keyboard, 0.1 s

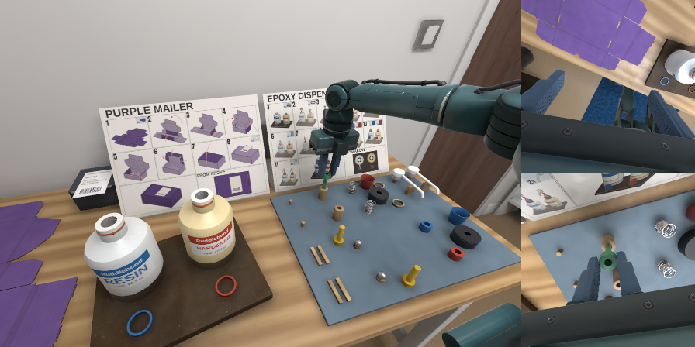R 184 380 525, 0 100 0, 97 0 24, 23. L -542 66 133, 0 100 0, 88 0 47, 110. Base. Head -19 36. Camera 489, 0 59 80, 100 0 0

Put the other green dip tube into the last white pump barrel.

R> r12 x8
